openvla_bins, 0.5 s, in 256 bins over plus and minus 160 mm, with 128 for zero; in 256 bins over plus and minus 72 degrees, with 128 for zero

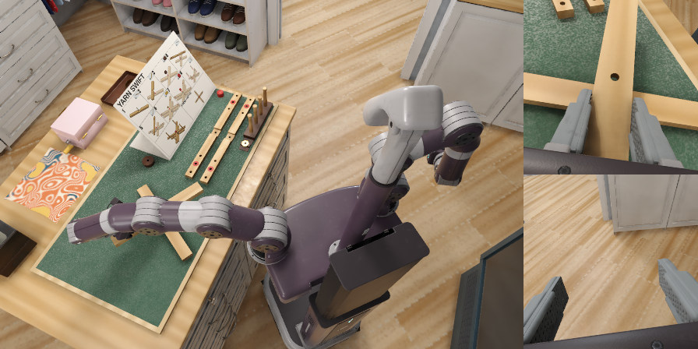R 630 -99 1269, 33 -45 83, 94 23 -25, 94. L -386 148 1226, 63 -7 77, 60 68 -43, 40. Base. Camera 1214, -3 -51 -86

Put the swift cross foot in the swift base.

128 128 128 128 128 128 255 128 131 133 128 128 128 79 128 128 128
